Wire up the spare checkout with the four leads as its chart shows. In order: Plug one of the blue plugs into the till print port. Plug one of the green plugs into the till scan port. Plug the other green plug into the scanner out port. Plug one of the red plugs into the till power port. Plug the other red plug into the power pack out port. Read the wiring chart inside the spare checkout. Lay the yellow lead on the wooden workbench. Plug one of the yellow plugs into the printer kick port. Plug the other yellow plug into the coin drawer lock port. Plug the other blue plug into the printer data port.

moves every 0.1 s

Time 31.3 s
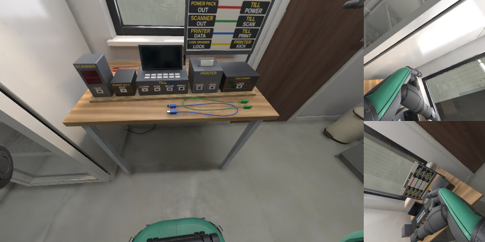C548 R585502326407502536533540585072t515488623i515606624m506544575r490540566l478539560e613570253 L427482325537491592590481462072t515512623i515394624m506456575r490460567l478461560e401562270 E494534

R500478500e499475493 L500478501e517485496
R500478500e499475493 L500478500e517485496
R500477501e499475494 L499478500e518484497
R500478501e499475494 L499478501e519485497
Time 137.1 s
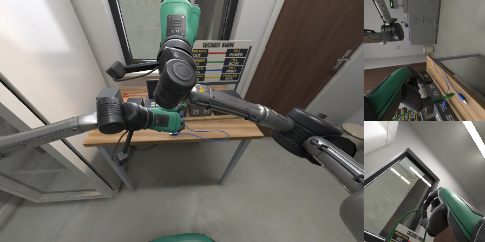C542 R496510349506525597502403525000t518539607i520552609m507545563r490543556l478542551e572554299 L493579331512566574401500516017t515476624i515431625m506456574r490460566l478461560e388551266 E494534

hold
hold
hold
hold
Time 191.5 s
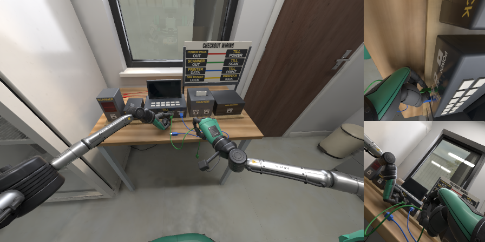C542 R516596346467563570473423557000t518539607i520551608m507545563r490543556l478542551e614564264 L485612382573512567502401515000t514462624i516443625m506455563r490457555l478458551e415573278 E494534

hold
hold
hold
hold
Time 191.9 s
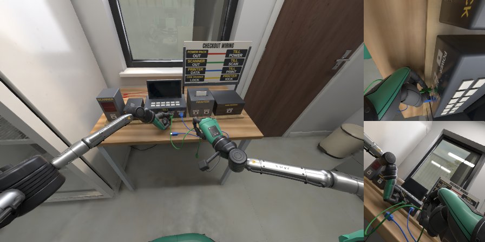C542 R516596346467563570473423557000t518539607i520551608m507545563r490543556l478542551e614564264 L485612382573512567502401516000t514462624i516443625m506455563r490457555l478458551e415573278 E494534

hold
hold
hold
hold
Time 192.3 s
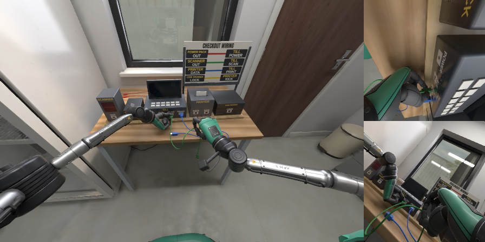C542 R516596346467563570473423557000t518539607i520551608m507545563r490543556l478542551e614564264 L485612382573512567502401516000t514462624i516443625m506455563r490457555l478458551e415573278 E494534

hold
hold
hold
hold
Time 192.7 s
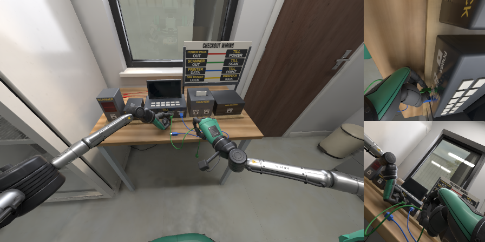C542 R516596346467563570473423557000t518539607i520551608m507545563r490543556l478542551e614564264 L485612382573512567502401516000t514462624i516443625m506455563r490457555l478458551e415573278 E494534

hold
hold
hold
hold
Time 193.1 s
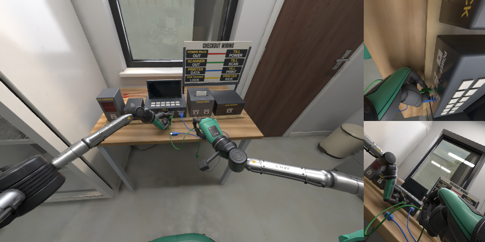C542 R516596346467563570473423557000t518539607i520551608m507545563r490543556l478542551e614564264 L485612382573512567502401516000t514462624i516443625m506455563r490457555l478458551e415573278 E494534

hold
hold
hold
hold
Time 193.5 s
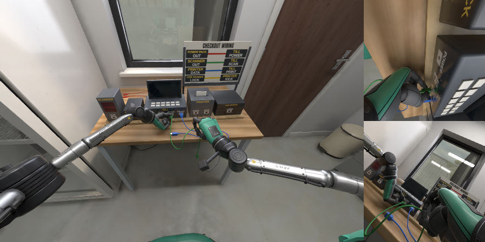C542 R516596346467563570473423557000t518539607i520551608m507545563r490543556l478542551e614564264 L485612382573512567502401516000t514462624i516443625m506455563r490457555l478458551e415573278 E494534

hold
hold
hold
L500499506t507482493i504520492
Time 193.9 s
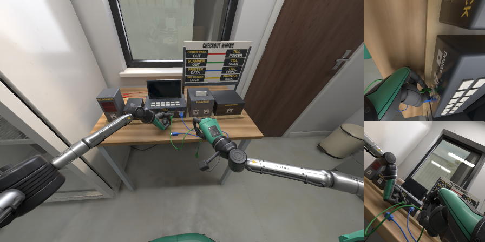C542 R516596346467563570473423557000t518539607i520551608m507545563r490543556l478542551e614564264 L485612382573512567502401516000t514462624i516443625m506455563r490457555l478458551e415573278 E494534

L500499507500499500500t507478491i504524489
Li503525488
Li499528486
Lt509480492i502526488
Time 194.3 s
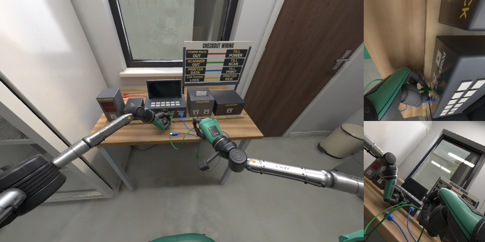C542 R516596346467564570473423557000t518539607i520551608m507545563r490543556l478542551e614564264 L484613382573512567502401516000t512460623i517442626m506455563r490457555l478458551e415573278 E494534

hold
hold
hold
hold
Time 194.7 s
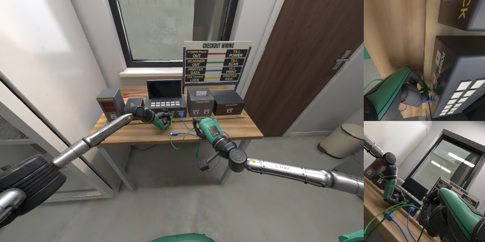C542 R516596346467563570473423557000t518539607i520551608m507545563r490543556l478542551e614564264 L484612383573512567502401516000t512460623i516442626m506455562r490457555l478458551e415573278 E494534

Lt512479491i505525488
hold
L501498505498500500500t512472486i507533482
L501497505495500499500t513470485i508534481
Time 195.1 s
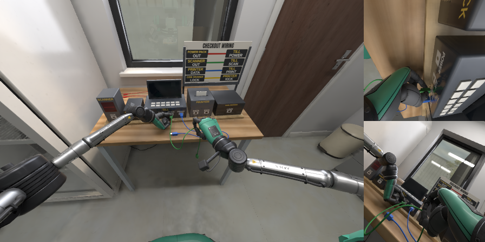C542 R516596346467564570473423557000t518539607i520551608m507545563r490543556l478542551e614564264 L484612383573513567502401517000t512460623i516443625m506455562r490457555l478458551e416572278 E494534

L501496506495500499500
Lt513470484i508535480
Li508534481
L501498505500499500500
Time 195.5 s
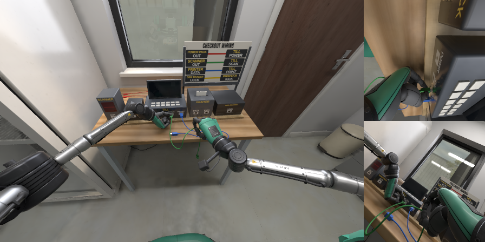C542 R516596346467563570473423557000t518539607i520551608m507545563r490543556l478542551e614564264 L485612383573516566501402521000t513460623i516442625m506455562r490457555l478458551e417571280 E494534

hold
hold
hold
hold
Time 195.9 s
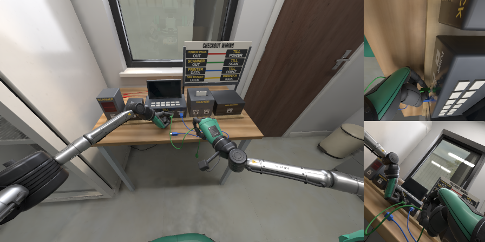C542 R516596346467563570473423557000t518539607i520551608m507545563r490543556l478542551e614564264 L485612383573516567502402522000t513460623i516442625m506455562r490457555l478458551e417571280 E494534

hold
hold
hold
hold
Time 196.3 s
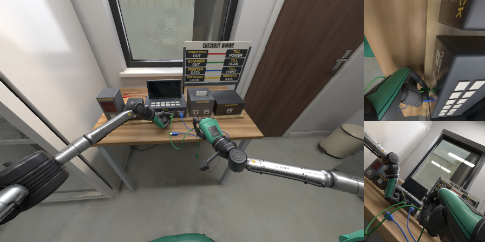C542 R516596346467563570473423557000t518539607i520551608m507545563r490543556l478542551e614564264 L485612383573516567502402522000t513460623i516442625m506455562r490457555l478458551e417571280 E494534

hold
hold
L500498506500500500500
L500498507499500500500t514471485
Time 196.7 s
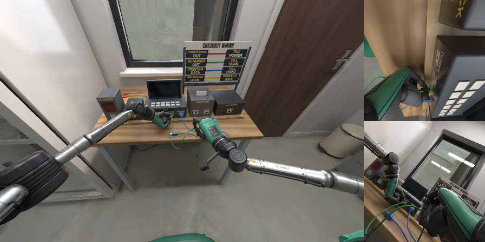C542 R516596346467563570473423557000t518539607i520551608m507545563r490543556l478542551e614564264 L484612383573516566502403522000t513460623i516442625m506455562r490457555l478458551e417571280 E494534

hold
R500501501499500500500
L501499507
hold
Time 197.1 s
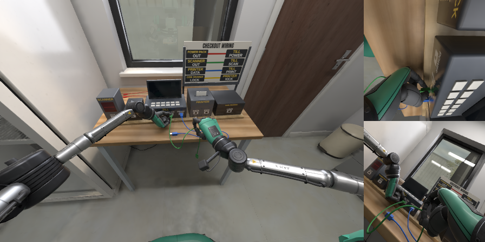C542 R516597346467564569473423558000t518539607i520551608m507545563r490543556l478542551e614563264 L484612383573517566502403523000t513460623i516442625m506455562r490457555l478458551e418571280 E494534

hold
hold
hold
hold
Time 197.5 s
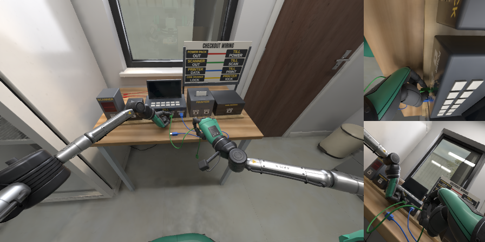C542 R516597346467564569473423558000t518539607i520551608m507545563r490543556l478542551e614563264 L484612384573517566502403523000t513460623i516442625m506455562r490457555l478458551e418571280 E494534

L501499502t513476489i506530485
L501499499t513479491i505527487
R500500501 L501499498t513482492i505524489
L501499497t511483493i504523490
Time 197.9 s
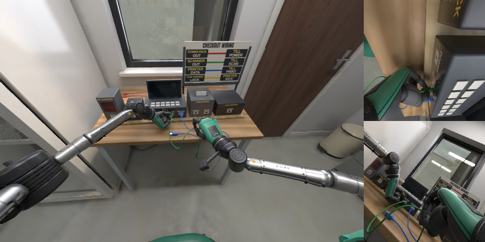C542 R516597345467564569473423558000t518539607i520551608m507545563r490543556l478542551e614563263 L484612383573517566502403523000t515461623i516443625m506455562r490457555l478458551e417571279 E494534

L501499497t509484494i503521491
Lt509484494i504520492
Lt507484494
Lt499483494i496518492
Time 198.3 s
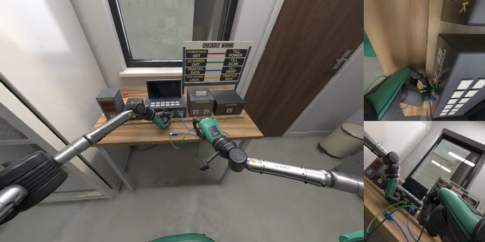C542 R516597346467564569473423558000t518539607i520551608m507545563r490543556l478542551e614563264 L485612382573517566502403523000t520462624i526444626m506455562r490457555l478458551e416571279 E494534

Lt497484494
hold
hold
hold
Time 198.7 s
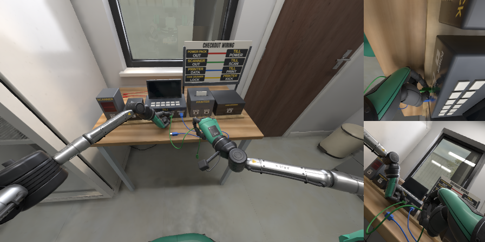C542 R516597345467564569473423558000t518539607i520551608m507545563r490543556l478542551e614563263 L485612382573517566502403523000t515461624i520442626m506455562r490457555l478458551e416571279 E494534

hold
hold
hold
hold
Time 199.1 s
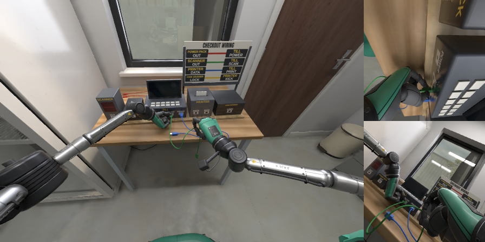C542 R516597345467564569473423558000t518539607i520551608m507545563r490543556l478542551e614563263 L485612382573517566502403523000t515461624i520442626m506455562r490457555l478458551e416571279 E494534

hold
hold
R500498499 Lt501492497i499511496
R499497499501500500500 L500499498t500499500i500501500
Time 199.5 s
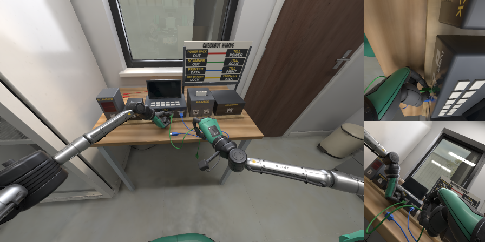C542 R516596345467564569473423558000t518539607i520551608m507545563r490543556l478542551e614563263 L485612382573517566502403523000t515462624i519442626m506455562r490457555l478458551e416571279 E494534

R499496499 Lt500501500i500499500
R498495498502500500500 L499499497t500501500i501499500
R498493498502501501500 L497498495t500502500i500499500
R497492498502501501500 L493496492t500503500i500498500
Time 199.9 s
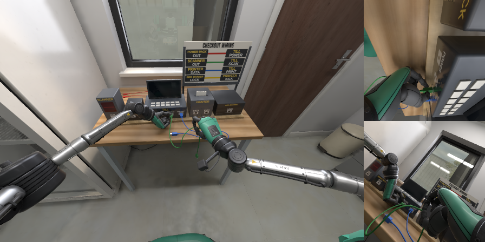C542 R515594345467562571474422556000t518539607i520551608m507545563r490543556l478542551e614564263 L484611381573517566502403523002t515464624i519439627m506455562r490457555l478458551e415571279 E494534

R496491498502501501500 L484491482t500508500i499493499m500501504r500501502l500501501
R495490498503501501500 L476487470t500511500i498490498m500501506r500502506l501502505
R494488497504501501500 L472484459i496492498m500500506r500501504l500502504
R494486497504501501500 L474484453499500499500i497497500m500500506r501503504l501502506
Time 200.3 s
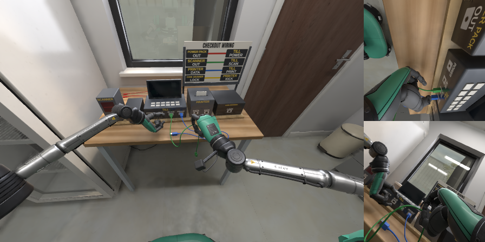C542 R513590345467559574475419553000t518539607i520551608m507545563r490543556l478542551e613564264 L475606369572517567502403523016t515474624i516429625m506456569r490458560l478460555e403571271 E494534

R494485497504501502500 L479485452496498497500m500500505r501502504
R494485497504502502500 L484488454493495495500m500501504l501500504
R494485497504502502500e496501506 L491491463490492493500m500500502r500500502
R494484497505502502500 L496494472488490491500m500500502r499500502
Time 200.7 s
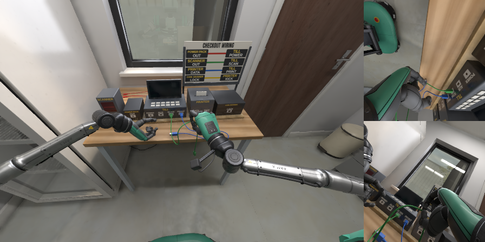C542 R511584344468554578479416549000t518539607i520551608m507545563r490543556l478542551e612565266 L469602353568519571493406532017t515475624i516430626m506456573r491460564l479461559e389568258 E494534

R493484497505502502500 L499495477486490490500
R493484497504502502500 L499496478486489490500
R493484497504502502500 L499495478486489490500r500499501
R493483497505501502500 L500495478487489490500
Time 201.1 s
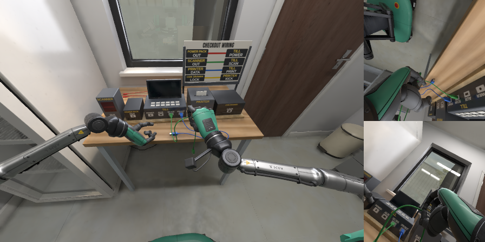C542 R508577343468548582482412545000t518539607i520551609m507545563r490543556l478542551e610567267 L468600344559525577474416547017t515475624i516430626m506456574r490460566l479460559e385567253 E494534

R493483497505501502500 L499495479487489490500
R493483497505502501500 L499496479487489490500
R493483497505502501500 L499495479487489490500
R493484497505502502500 L499494479487490491500
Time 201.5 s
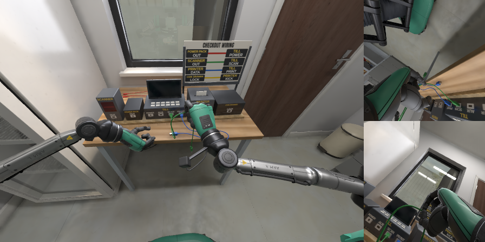C542 R505570342469542586485409539000t518539607i520551609m507545563r490543556l478542551e607568269 L467598335550532581455430555017t515475624i516430626m506456574r490460566l479460559e382565247 E494534

R494484497505502502500 L499495479486490491500
R493485497504502502500e493502508 L500495480487489490500
R493485497504501502500 L503496482487489490500
R493485497504501502500 L508499484487489491500e496495495
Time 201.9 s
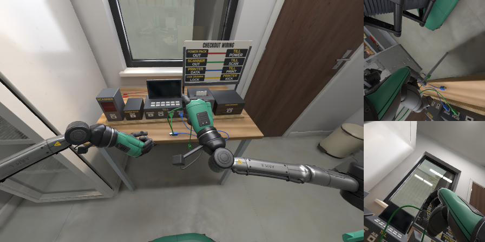C542 R503564341470536588488407534000t518539607i520551609m507545563r490543556l478542551e605570272 L467597328543541581439447559017t515475624i516430626m506456574r490460566l479460559e379562242 E494534

R494486497504501501500 L516502489486489491500
R495487498504502501500 L523504494486489491500
R496488498504502501500 L528505496487489490500
R496489499503501501500 L529504497487489490500
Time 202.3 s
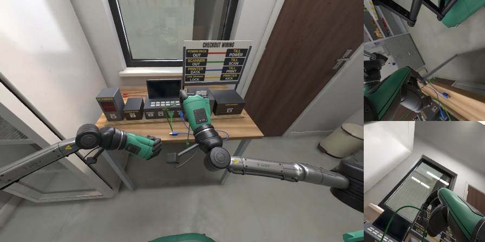C542 R501559340472531591490405529000t518539607i520551609m507545563r490543556l478542551e602571274 L476599325536551578424467556017t515475624i516430626m506456574r490460566l479460559e381564245 E494534

R496491498502500501500 L529503496487489490500
R497493498502500501500 L529501496487489491500
R498495499502501501500 L528501495487489490500
R498496500 L528499496487489490500
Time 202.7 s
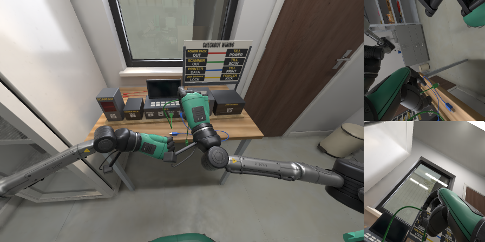C542 R500556339472528592492404527000t518539607i520551609m507545563r490543556l478542551e600572275 L487600323531560573413488548017t515475624i516430626m506456574r490460566l479460559e386570250 E494534

R498496500 L524499496489490491500
R499497499501500500500 L520498497491492493500
L511499498495495496500
L504499499498498498500
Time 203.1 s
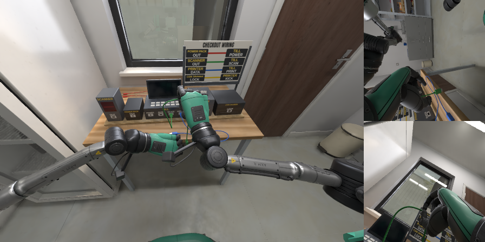C542 R499555339472527592492404526000t518539607i520551609m507545563r490543556l478542551e600572275 L494600322529566569408499539017t515475624i516430626m506456574r490460566l479460559e390575253 E494534

L500500499
hold
L500500500
R500499500 L501500500
L503501500500499500500
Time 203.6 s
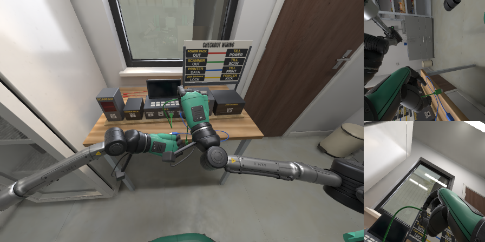C542 R499555339472527592492404526000t518539607i520551609m507545563r490543556l478542551e600572275 L494600322530566569408500540017t515475624i516430626m506456574r490460566l479460559e391575253 E494534

R500499500499501500500 L504502499
R500500499498502500500 L504503499500498500500
R500500499498503500500 L504503499
R500500499497505500500 L505503499500498500500
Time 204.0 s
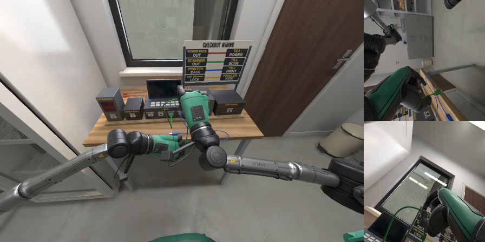C542 R499555339474529592492404528000t518539607i520551609m507545563r490543556l478542551e599573276 L496601322528566570407500537017t515475624i516430626m506456574r490460566l479460559e392576253 E494534

R499499500496506500500 L505502499
R499499500495507500500 L505502499500498500500
R500499500495507499500 L504503499500498500500
R500499499494508499500e485503509 L504503498500498500500
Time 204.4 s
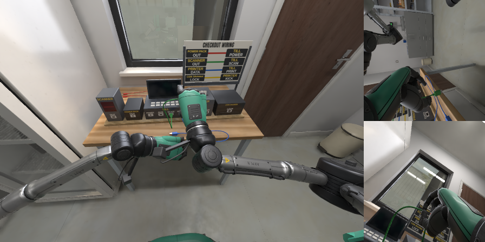C542 R500556339482535592495406534000t518539607i520551609m507545563r490543556l478542551e594575278 L497602322526566571406500535017t515475624i516430626m506456574r490460566l479460559e393578253 E494534

R500499499494509499500 L505502499
R499499499493510499500 L505502499500499500500
R499500500493511499500 L504503499500498500500
R499499500493510499500 L503503499
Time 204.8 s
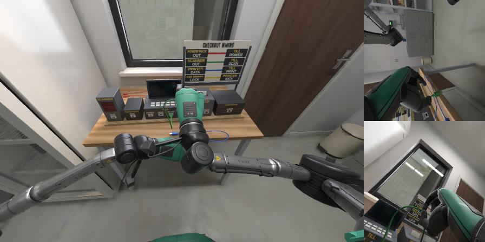C542 R500556339495543590499410543000t518539607i520551609m507545563r490543556l478542551e586578282 L499604321525566571406499533017t515475624i516430626m506456574r490460566l479460559e395580253 E494534

R500499500494509499500 L504502499500498500500
R500499500494508500500 L504502499
R500499500495507500500 L504502499500499500500
R500499500496506500500 L504502499500499500500
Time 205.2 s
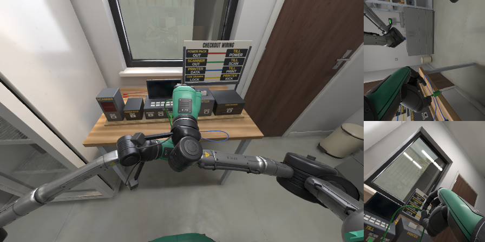C542 R500556339505551586504414551000t518539607i520551609m507545563r490543556l478542551e579580285 L501605321523566572405499531017t515475624i516430626m506456574r490460566l479460559e396581253 E494534

R500499499497505499500 L504502499500498500500
R500499499498504499500 L504502499e502501501
R500500500498503500500 L504502499500499500500
R500500500 L504502499500499500500
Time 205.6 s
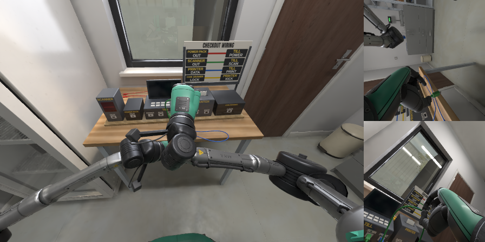C542 R500556339510554584507416553000t518539607i520551609m507545563r490543556l478542551e575580286 L502606321522566572404499530017t515475624i516430626m506456574r490460566l479460559e397582254 E494534

L503502499500499500500
hold
hold
hold
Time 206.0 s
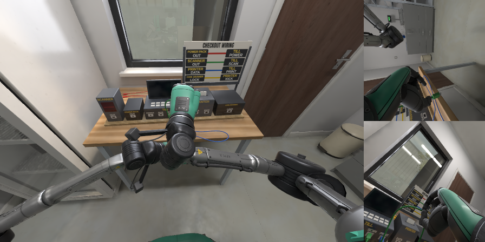C542 R500556339510554583507416554000t518539607i520551609m507545563r490543556l478542551e574580286 L503606321521566572404499529017t515475624i516430626m506456574r490460566l479460559e398583254 E494534

hold
L503511504501498503500
L506522509502496506500
L508526512502496507500
